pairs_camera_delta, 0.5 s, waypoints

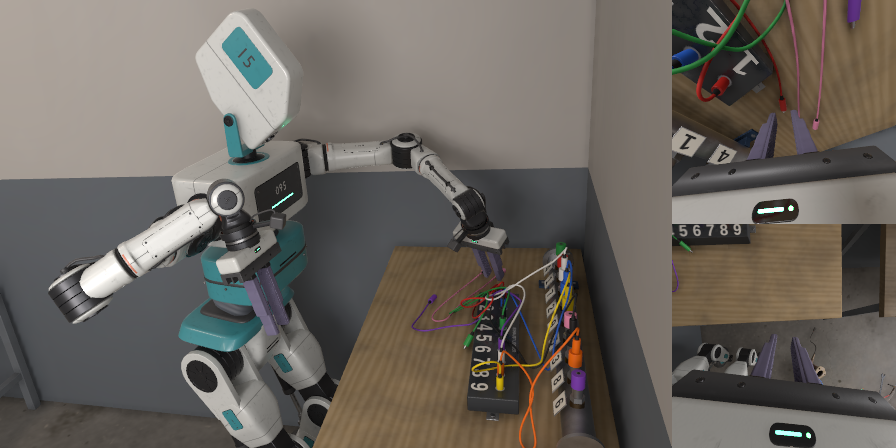R -112 187 1168, 33 91 27, -44 39 -81, 27. L 419 131 1651, 39 69 61, -72 -19 67, 27. Base. Camera 1659, -11 -92 -39

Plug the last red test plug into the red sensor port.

R: position x=+0 y=+0 z=+0 | L: position x=-2 y=+6 z=+0 rotation rx=+9.3 ry=+4.4 rz=-7.6 | base forward=+0 left=+0 turn_left=+0.0
